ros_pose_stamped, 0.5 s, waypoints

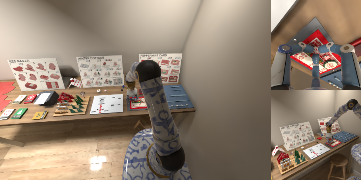R 514 121 25, -2 -7 -100, 35 -93 6, 13, tips 0 -14 132, 13 8 132, -12 7 132. Base. Head -5 49. Camera 18 144 727, 65 -6 -76, -9 -100 0
pose: {position: {x: 0.5145, y: 0.1211, z: 0.0250}, orientation: {x: 0.983, y: 0.178, z: -0.015, w: 0.035}}
gripper: {position: 0.0131}
thumb: {thumb_x: 0.0000, thumb_y: -0.0144, thumb_z: 0.1325}
index: {index_x: 0.0133, index_y: 0.0077, index_z: 0.1321}
middle: {middle_x: -0.0121, middle_y: 0.0069, middle_z: 0.1323}
base: {forward: 0.0000, left: 0.0000, turn_left: 0.000}
head: {pan: -0.086, tilt: 0.858}

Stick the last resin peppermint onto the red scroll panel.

pose: {position: {x: 0.5146, y: 0.1207, z: 0.0175}, orientation: {x: 0.983, y: 0.178, z: -0.015, w: 0.039}}
gripper: {position: 0.0000}
thumb: {thumb_x: 0.0000, thumb_y: -0.0090, thumb_z: 0.1296}
index: {index_x: 0.0068, index_y: 0.0036, index_z: 0.1278}
middle: {middle_x: -0.0055, middle_y: 0.0027, middle_z: 0.1279}
